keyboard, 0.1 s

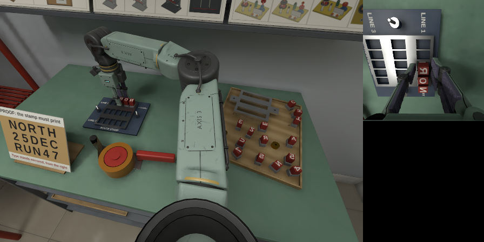R -261 487 544, 0 100 0, 19 0 98, 34. Base. Head 12 49. Camera 1340, 0 76 65, 100 0 0

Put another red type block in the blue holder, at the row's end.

> r6
